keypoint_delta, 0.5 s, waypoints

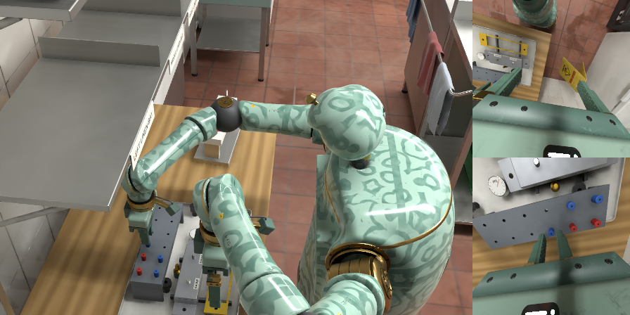R -216 1100 941, 0 100 0, -12 0 -99, 22. L -18 869 646, 0 100 -1, -11 -1 -99, 110. Base. Camera 1221, 1 66 75, 100 -2 0

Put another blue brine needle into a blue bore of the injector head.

R499525500500501500500501500 L500500500 B500500500
